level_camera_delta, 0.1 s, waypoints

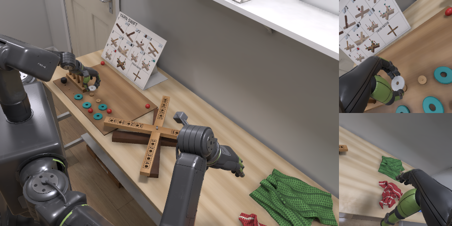R 187 656 482, 0 100 0, 89 0 45, 96, tips 15 -12 123, 21 106 124, 4 106 125, -13 107 122, -28 104 102. L -312 955 1198, -1 100 0, -64 0 -76, 31, tips 15 -23 124, 24 -69 125, 7 -69 125, -10 -41 57, -21 -41 52. Base. Camera 1023, 6 67 74, 100 -9 0

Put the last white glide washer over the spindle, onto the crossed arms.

R501499499500500500500 L574446435499500499486t501487497i499507498m500507498r499498498l500500499 B500500500
